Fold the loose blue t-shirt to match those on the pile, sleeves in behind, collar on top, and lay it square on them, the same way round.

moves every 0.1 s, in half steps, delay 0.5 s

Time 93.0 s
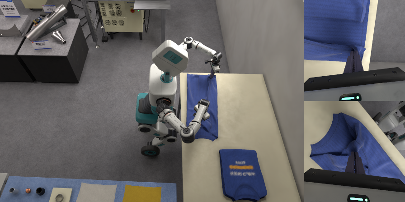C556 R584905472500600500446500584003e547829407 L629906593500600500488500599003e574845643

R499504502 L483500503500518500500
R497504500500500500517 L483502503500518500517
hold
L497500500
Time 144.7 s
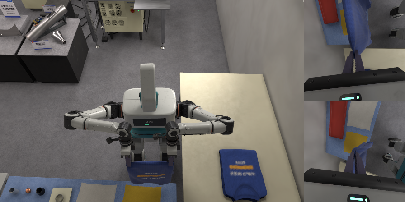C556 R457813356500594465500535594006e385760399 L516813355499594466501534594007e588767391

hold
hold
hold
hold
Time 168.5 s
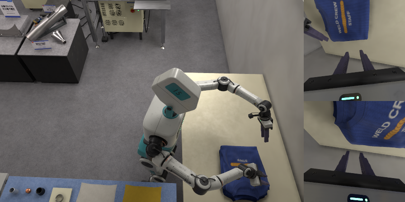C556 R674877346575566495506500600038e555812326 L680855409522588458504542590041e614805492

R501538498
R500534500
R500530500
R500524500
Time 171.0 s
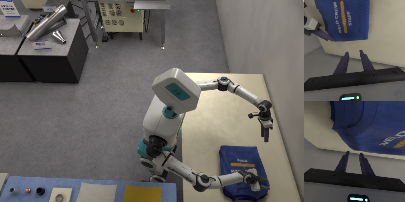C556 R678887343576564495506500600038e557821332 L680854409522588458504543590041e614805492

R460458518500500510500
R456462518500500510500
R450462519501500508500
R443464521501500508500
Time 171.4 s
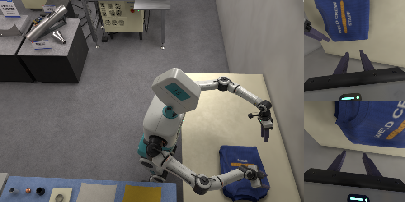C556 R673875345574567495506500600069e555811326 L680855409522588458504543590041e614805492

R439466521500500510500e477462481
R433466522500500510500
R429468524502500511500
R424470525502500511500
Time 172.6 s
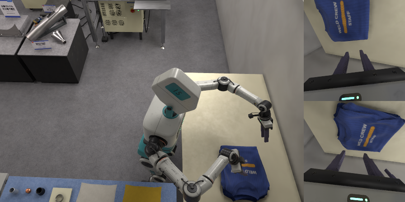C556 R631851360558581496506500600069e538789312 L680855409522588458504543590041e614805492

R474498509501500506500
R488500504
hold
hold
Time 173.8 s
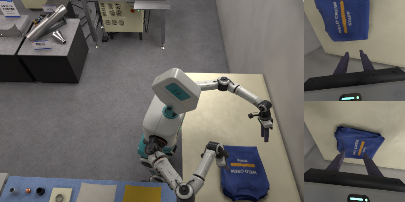C556 R607847366550587497506500600069e529782308 L680854409522588458504543590041e614805492

hold
hold
hold
hold
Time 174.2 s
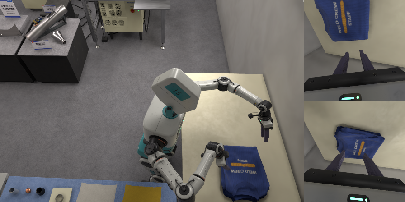C556 R607847366550587497506500600069e529782308 L680854409522588458504543590041e614805492

done
